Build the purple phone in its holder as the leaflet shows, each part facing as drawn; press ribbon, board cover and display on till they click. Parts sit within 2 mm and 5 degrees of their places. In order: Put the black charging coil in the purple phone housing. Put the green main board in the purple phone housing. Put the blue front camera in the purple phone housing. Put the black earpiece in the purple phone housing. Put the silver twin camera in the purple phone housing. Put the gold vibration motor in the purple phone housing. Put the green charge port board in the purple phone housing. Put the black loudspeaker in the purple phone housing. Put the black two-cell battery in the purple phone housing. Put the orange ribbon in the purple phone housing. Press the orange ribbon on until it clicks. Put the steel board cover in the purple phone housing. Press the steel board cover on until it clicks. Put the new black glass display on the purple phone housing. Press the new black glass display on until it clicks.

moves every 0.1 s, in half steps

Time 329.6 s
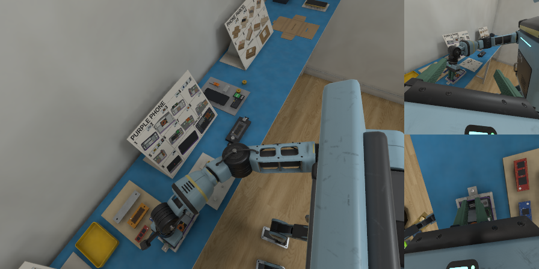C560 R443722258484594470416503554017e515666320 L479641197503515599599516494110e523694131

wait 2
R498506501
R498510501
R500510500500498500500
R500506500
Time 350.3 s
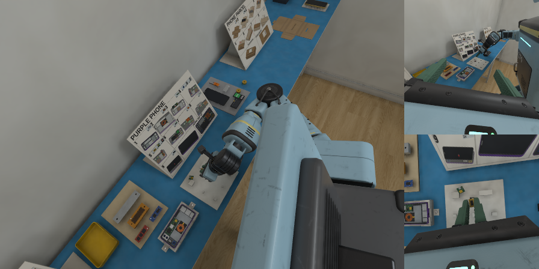C560 R479710327453586518539502592012e551659379 L459641188502515599599516495110e504694123

R483498457497462500500
R484496459497462500500
R486498460497462500500
R486498460497462503500
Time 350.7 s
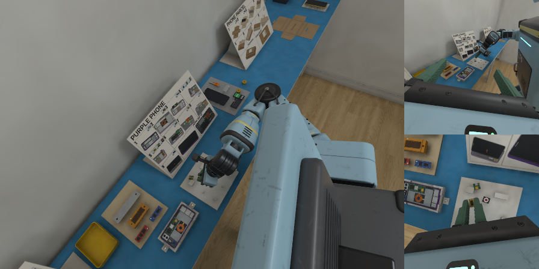C560 R475709318450587503511504599012e548658379 L459641188502515599599516495110e504694123

R486498457497460503500
R486500457497460500500
R486500457497462500500e481494495
R487500459497462500500e481492495
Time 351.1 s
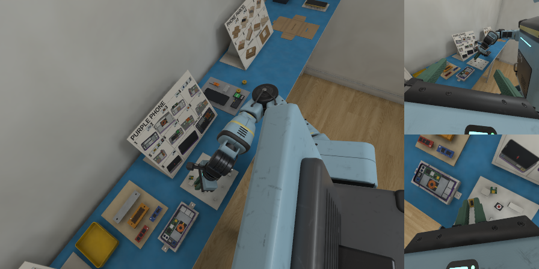C560 R472709309451586486482506598012e545658378 L459641188502515599599516495110e504694123

R487500459497462500500
R487502459497462500500
R487504459496462498500
R489502458496460498500
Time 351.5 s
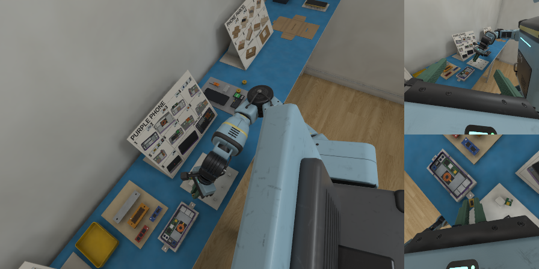C560 R469710300458586471455508589012e540658376 L459641188502515599599516495110e504694123

R490502459499460498500
R489504460499462498500
R489504460499462498500
R490504459497462500500e464498480
